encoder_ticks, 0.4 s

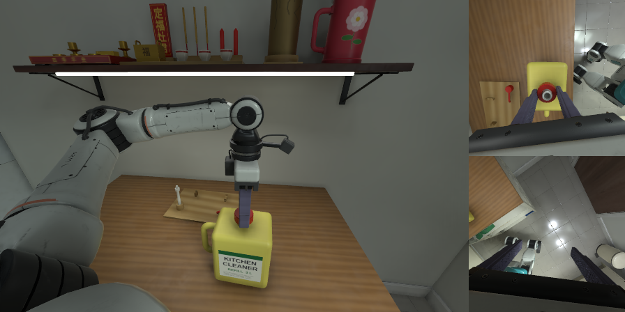R joints -23 135 49 99 -47 97 -140, 385 -269 1152, 0 0 -100, 0 -100 0, 128. L joints 119 65 -103 115 107 -98 5, 388 303 1007, 0 1 -100, -70 -72 0, 48. Torso joints 327. Base. Head 47 25. Camera 133 67 1330, 62 66 -42, 73 -69 0
1790,3584,2605,3179,1519,3156,459,128,3407,2789,877,3355,3263,934,2106,48,327,0,0,2048,2580,2328

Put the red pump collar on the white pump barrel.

1789,3584,2605,3180,1518,3155,460,128,3370,2794,915,3355,3255,924,1568,38,328,0,0,2048,2580,2328
